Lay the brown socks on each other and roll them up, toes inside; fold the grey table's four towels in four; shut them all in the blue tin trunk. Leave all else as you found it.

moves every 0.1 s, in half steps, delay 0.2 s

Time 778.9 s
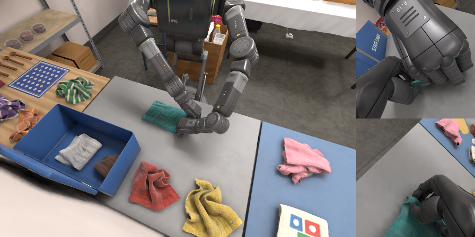C557 R514675372490599504592511463004t516541622i521560625m504559625r487555622l472556609e454582426 L506676351488599505592513463001t516458622i521441625m504442624r488446622l472444609e563601399

R494488505496500493500t502522490m500493497l500499500e473502499 L495488504498500491500
R493484504495500491500m500492497r500498500e467500502 L494484505497500490500
R493480504495500488500e464502502 L494480505494500490500m501507497l500501500
R491480505497500490500m501494498e463504503 L491478505494500490500t502479490i499515494
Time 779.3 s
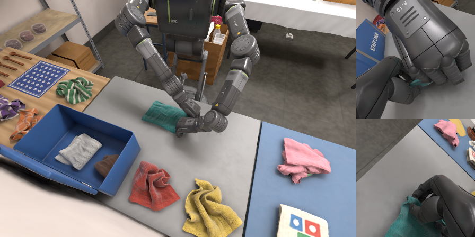C557 R513674373493600503593507463002t516541622i521559626m504557624r487554621l472555609e450582426 L506675351493600503593508463001t516458622i521441625m504443625r488446622l472444609e564598399

R490478506497500490500t502522490i499482494e463502503 L490476506497500490500e497482500
R487478509496500493500r500499500l500499500e461500504 L484476509498500491500e496486501
R482476510498500494500t502523490i499482493e461496507 L482476510496500493500e497486500
R479474510498500494500m500494497r501498500l501499500e460496508 L477474510r500501500
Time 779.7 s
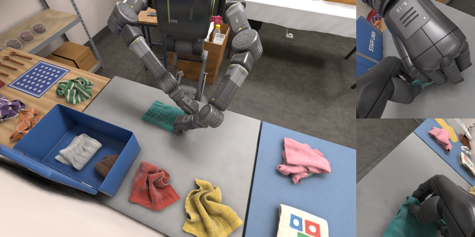C557 R512671373500600500593500463002t516541623i521559626m504556624r487553622l472555609e442582426 L504671352500600500593500463000t516457622i521441625m505443625r488446622l472445609e564593398

R478474511498500494500t502524489 L477474510498500494500
R479476510498500494500i498481493m500493497l500499500 L478476511
R482478510499500496500 L482478510499500496500
R487484509500500497500 L487484509
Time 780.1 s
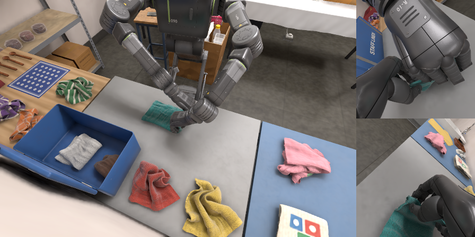C557 R508666375504600498593496463001t516542623i521559626m504556624r488552622l473554609e434580428 L500666353504600499593496463000t516457622i521441625m505443625r488447622l472445609e563589398

R490490506 L490488506499500498500
hold
hold
hold
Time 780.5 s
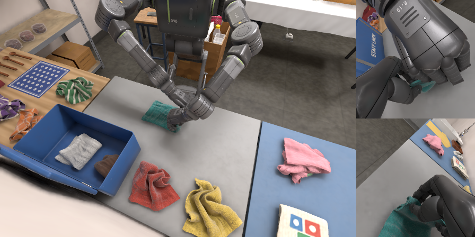C557 R506663376506600498593494463001t515541623i519559626m503556624r488551622l472553609e430578429 L498664354505600498593494463000t516457622i521441625m505443624r488447622l472445609e561586399

R495496504499500498500l500499500 L494496505499500498500
R491496508497500497500t503524489 L488496508
R481494511498502494500 L478494511499500496500
R473492515498502494500 L472494516498502494500
R467490517498502494500m501493497r500499500 L466490519496502493500
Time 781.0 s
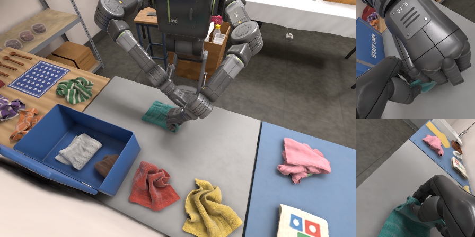C557 R505663376507600497593493463001t515542623i519559627m503556624r488551622l472552609e429578430 L497663354506600498593494463000t516457622i521441625m505443624r488447622l472445609e561585399

R465490517496502493500i501480492 L463490519495502491500
R465492517496502493500 L463490519495502491500e472498501
R465494517498502491500i499480492 L462492520496502493500e474506501
R466496519498502491500 L463496519496502493500e474512501
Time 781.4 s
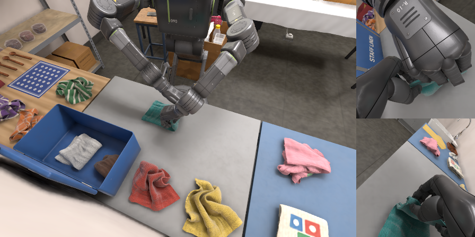C557 R498662379512599495591487462001t516542623i522559627m504556625r488551622l472552609e418578433 L490662358512599495592487462000t516458622i521441625m505443624r488447622l472445609e554583399

R466498519496502493500 L462498517496502493500e470516502
R466504519496502493500 L463502519496502493500e467516502
R467506517496502493500 L463504519498502494500e464512504
R466508519498502494500 L464508520498502494500
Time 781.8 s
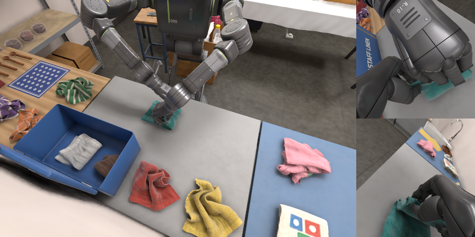C557 R491661382517598492590481461000t515542623i521559627m504555625r488551622l472552609e408581438 L482662361517598492590481461000t517458622i521441625m505443624r488447622l472445609e549585399

R467508517498502494500 L463508519496502493500
R467510517496502493500 L465508517496502493500
R469512519496502493500 L466510519496502493500
R469512516498502494500 L467512517496502495500
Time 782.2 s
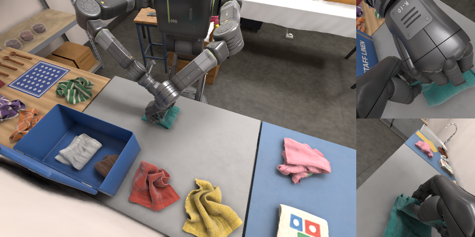C557 R485663385521597490589477460000t515542623i521559627m504555625r488551622l472552609e402584442 L475663364521597491589477460000t517458622i521441625m505444624r488447622l472445609e543586400

R472514516498502494500 L467514517496504495500
R473518515499502496500 L471518515
R473522515499502496500 L472520516499502496500e467534510
R476522512 L475520514e471538509
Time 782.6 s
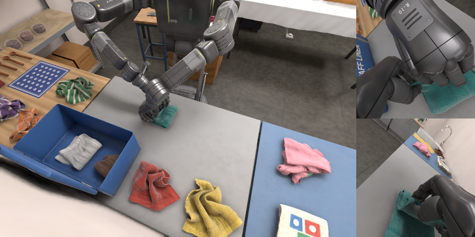C557 R478666388526596488587471459000t515542623i521559627m504556625r488551622l472552609e393592449 L468666367525596488587472459000t517458622i521441625m505444624r488447622l472445609e533588403

R479520513499502498500 L476520512497502497500e475536511
R487514509499502498500 L484514509e479526510
R491510508 L491510508e487520506
L497502503
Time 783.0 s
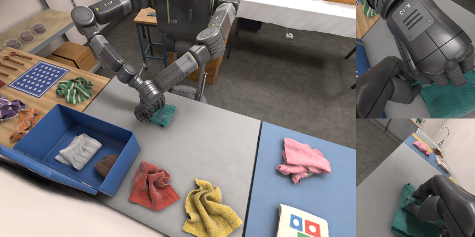C557 R473671390527595486585469458000t515542623i521559627m504555625r488551622l472552609e390597454 L462671370527595487585469458000t517458622i521441625m505444624r488447622l472445609e529595404

hold
hold
hold
R500500503500500500500t503520490i500483493m501495497r500501500l500502500 L501496502t501482492i500513496m500504498r500498500l500499501
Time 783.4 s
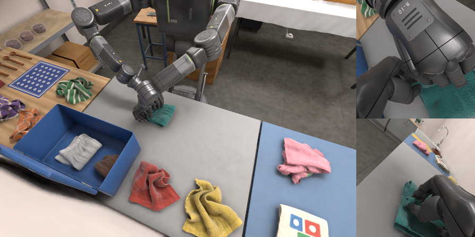C557 R472672390528595486585469458000t515542623i520559627m504556625r488551622l472552609e389598454 L461672370527595486585469458000t517458622i521441625m505444624r488447622l472445609e528596405

Rt501506497i500493497m500502500r499508500l499507501 Lt500496498i500504499m499497500r500492500l499493501
Rt500489501i500506499m500511501r500512500l499513501 Lt499512502i500493500m499490501r500489500l500490500
Rt499483502i499510499m500513501r500516500l500515500 L501498502t498518502i499489500m500488501r500487500l501487500
Rt500482501i500510499m500512500l501510499 Lt498519502i500489500m500490500r500490500
Rt500490501i500506500m500508500l501507499 Lt499510501i500495500m500496500l501494500
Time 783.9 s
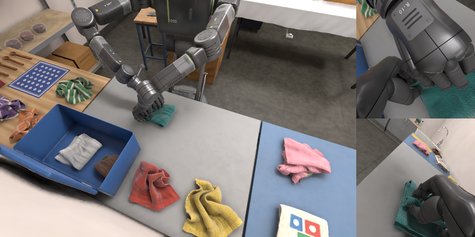C557 R472672391528595486585469458011t515536623i521562626m504562625r487560622l471562610e389598455 L461672370527595486585469458011t516463623i521438625m504437625r488438622l472437609e528596405

Rt500497500i500501500m500503500 Lt500502500
Rm500499500
Rt500501500 Le500510500
R500498503m500498500 L500498503
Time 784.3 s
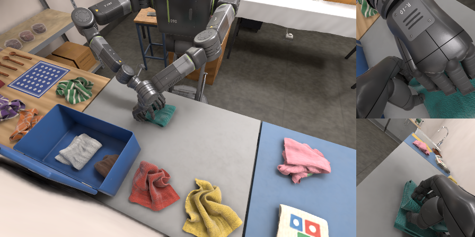C557 R472672391528595486585469458032t515523624i521569625m504572625r488569622l472571609e389598455 L461672370527595486585469458031t515476624i521430625m504430625r488430622l473429610e528596405

R498498504 L498498504
R495498504 L497498505e497512503
R495498504 L495498507e495514504
R497498505 L497498505e494514502
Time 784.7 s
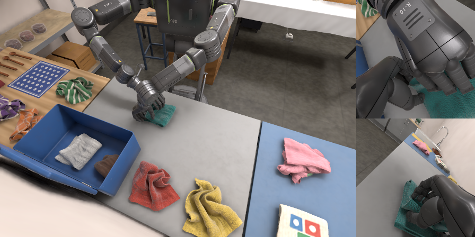C557 R471672391528595486585469458030t515524624i521569625m504570625r488569622l472572609e388598455 L460672370527595486585469458030t515476624i521430625m504431625r488430622l473429610e528597405

R497496505 L495496504e493510504
R497496505 L497498505e493510504
R494494505 L495494507e491508502
R492492507 L492492507e491506505
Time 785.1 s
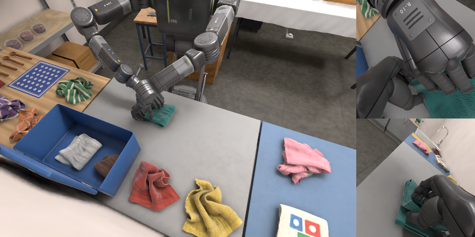C557 R470672392528595486585469458030t515524624i521569625m504570625r488569622l472572609e388599456 L459672371527595486585469458030t515476624i521430625m504431625r488430622l473429610e528599405

R490490506 L491488508e490504503
R488486508 L488486510e488502505
R487482509 L487482509e487500506
R487478509 L488478508e487500506
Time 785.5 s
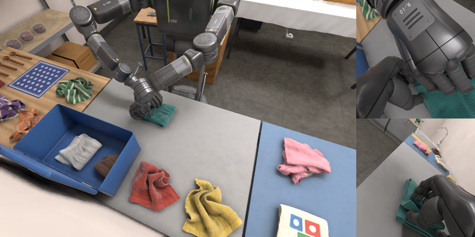C557 R468670393528595486585469458030t515524624i521569625m504570625r488569622l472572609e386598458 L457670372527595486585469458030t515476624i521430625m504431625r488430622l473429610e526600406

R489474509 L491472508e491498502
R492470507 L494468508e496498501
R494466505 L495466507e494494500
R495466504 L495466504
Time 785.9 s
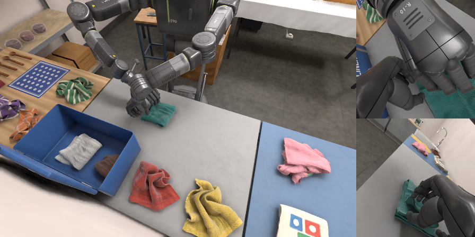C557 R465666394528595486585469458030t515524624i521569625m504569625r488569622l472572609e384595461 L454666374527595486585469458030t515476624i521430625m504431625r488430622l473429610e525600407

R498472504 L497472505
R498478504 L498478504
R500486503 L500486503
L501492502
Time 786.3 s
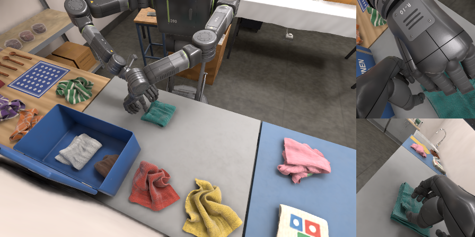C557 R464660395528595486585469458030t515524624i521569625m504569625r488569622l472572609e383591462 L453660374527595486585469458030t515476624i521430625m504431625r488430622l473429610e525598406

hold
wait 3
R506498500 L506498500
hold
hold
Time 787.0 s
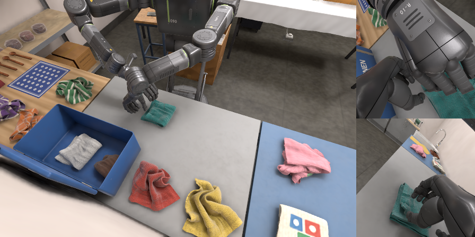C557 R464659395528595486585469458030t515524624i521569625m504569625r488569622l472572609e382590463 L452659374527595486585469458030t515476624i521430625m504431625r488430622l473429610e524597406

hold
L503496503
Le497514503
Le498528504
Le497534505
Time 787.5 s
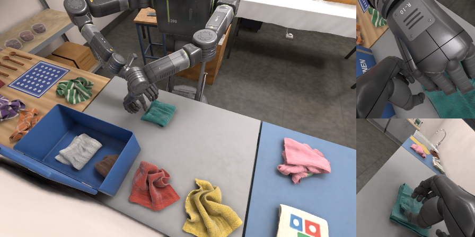C557 R464659395528595486585469458030t515524624i521569625m504569625r488569622l472572609e383590462 L453659374527595486585469458030t515476624i521430625m504431625r488430622l473429610e525597406

Le495532507
Le494528508
Le491528511
Rt500499500i500501500m500501500r500502500l500502500 Le489528512
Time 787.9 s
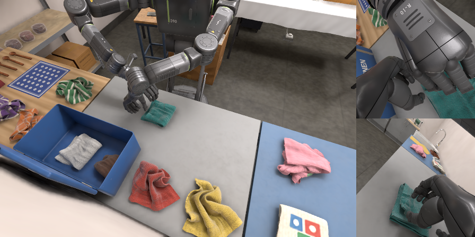C557 R464660395528595486585469458030t515524624i521569625m504569625r488569622l472572609e383590462 L453659374527595486585470458030t515476624i521430625m504431625r488430622l473429610e525603407

R501496502t500493500i500507500m500507500r500508500l500507500 L509496498500498500500
R501492502501500502500i500508500m500507500l500507500 L519492494501496502500
R501488504501500504500 L534484484502492506500e543496479
R501484504502500506500i500502500 L550478475502490509500e563492472
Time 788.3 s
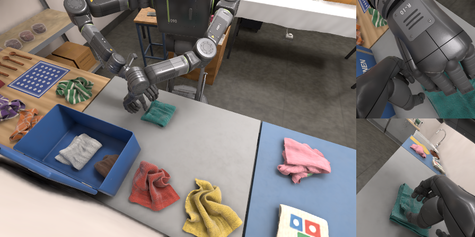C557 R464659395528595486585469458034t515522625i521571625m504572625r488572622l472574609e383590462 L453659374527595487586470458030t515476624i521430625m504431625r488430622l473429610e524608408

R501480507502500506500t500499500 L563470469503486510500
R501476507504500507500 L569466467505484512500
R499478508504500507500 L571468466506484513500
R500478506504500507500 L571470466505484515500
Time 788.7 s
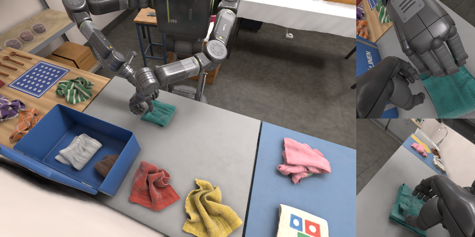C557 R463657395525596488586472457044t515517624i521577625m504577625r488577622l472579609e383585462 L462655369523597490590474464030t515476624i521430625m504431625r488430622l473429610e536607404

R500482503504500507500 L573472469505482515500
R504484499505500509500 L574474473502478514500
R509488492505500509500 L575480477502474514500
R512494490503500510500 L577482482502472517500
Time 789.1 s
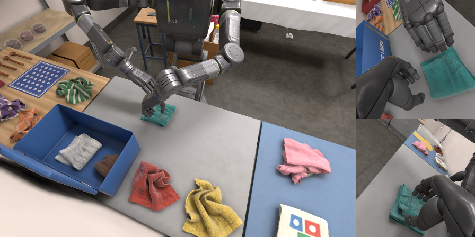C557 R463653396520597490587477457045t515517624i521577625m504577625r488577622l472579609e384578461 L476649363515599495595485474030t515476624i521430625m504431625r488430622l473429610e552608401

R514496485503500510500 L578486486500472518500e592528515
R514496485503500510500 L579488487500470518500e591530522
R515498484505500509500 L577488489499470517500e587526528
R513498484505500509500 L576486487499470517500
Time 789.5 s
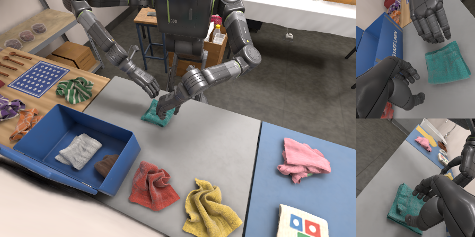C557 R464652394514599493589485456045t515517624i521577625m504577625r488577622l472579609e389572457 L490646359504600498600496493030t515476624i521430625m504431625r488430622l473429610e572612402

R513498484503500510500 L576488487499470517500
R514496485503500510500e532488473 L576488487500470518500
R515498484505500512500 L576488490500470518500
R516498481506500510500 L574488494499470517500
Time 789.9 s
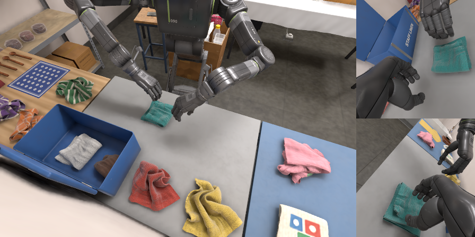C557 R467652391507600496589492456045t515517624i521577625m504577625r488577622l472579609e395568452 L506644356492600496599509514030t515476624i521430625m504431625r488430622l473429610e589616409

R520502477506500513500 L572490501496468517500
R526502472507500515500 L569490512495468515500
R531504468509500519500 L568490521493468514500
R531504465510500521500 L566490525493470514500
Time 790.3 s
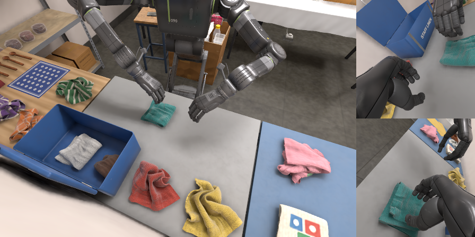C557 R470652387499600501590501456045t515517624i521577625m504577625r488577622l472579609e403566446 L520642354481598492591521535030t515476624i521430625m504431625r488430622l473429610e605617418

R529504470509500519500 L555492524494474511500
R521504479506500513500e546510474 L538494520495480510500
R514504483505500512500e533516480 L523492517495486507500e519528537
R513502484503500510500e528518481 L522494516497488505500e499568538
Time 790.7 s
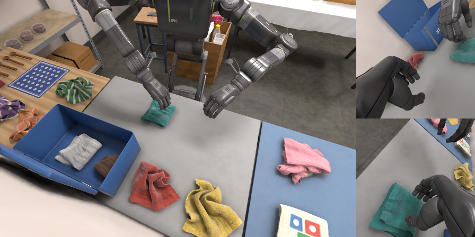C557 R476653380486599507589516456045t515517624i521577625m504577625r488577622l472579609e418564437 L534640358474595482579531552030t515476624i521430625m504431625r488430622l473429610e620615431

R512498487504500507500e527514485 L522494513497488505500e483584538
R511500491502500506500e521514487 L525498510498488504500e481574533
L515498505e486544517
hold
